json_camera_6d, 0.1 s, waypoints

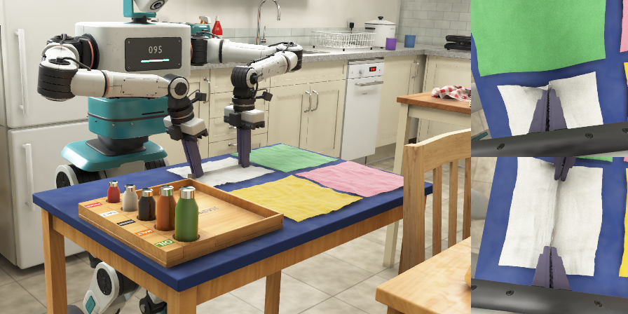R -107 42 1607, 20 87 45, 67 21 -71, 2. L 25 18 1723, 0 96 30, 66 22 -71, 2. Base. Camera 480, 3 -96 -26
{"right": {"position": [-0.107, 0.042, 1.607], "rotation": [0.718, -0.442, 0.538, 0.666, 0.213, -0.714], "gripper": 0.002}, "left": {"position": [0.025, 0.018, 1.723], "rotation": [0.747, -0.200, 0.634, 0.665, 0.218, -0.715], "gripper": 0.002}, "base": [0.000, 0.000, 0.000]}

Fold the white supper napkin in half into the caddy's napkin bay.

{"right": {"position": [-0.108, 0.045, 1.608], "rotation": [0.718, -0.443, 0.537, 0.667, 0.218, -0.712], "gripper": 0.001}, "left": {"position": [0.026, 0.018, 1.723], "rotation": [0.747, -0.200, 0.634, 0.665, 0.217, -0.715], "gripper": 0.000}, "base": [0.000, 0.000, 0.000]}
